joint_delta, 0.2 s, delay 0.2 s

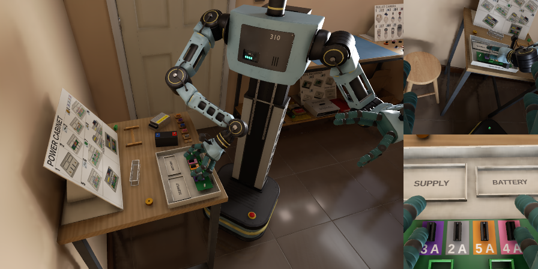R joints 54 12 -96 90 14 -107 -146, 469 -86 46, 55 -51 -66, -67 -74 0, 85, tips 19 -51 131, 19 51 131, -19 54 130, -19 -54 131. L joints -13 36 51 119 -73 96 -117, 376 356 312, 51 -75 -42, -68 -65 35, 112, tips 19 66 131, 19 -66 131, -19 -66 131, -19 66 131. Torso joints 767. Base. Camera 1014 256 733, -67 -38 -64, -51 86 2

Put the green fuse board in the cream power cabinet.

R500500500500501500500519t500487500i500513500m500472505r500527505 L500501499500500500500500 B500500500
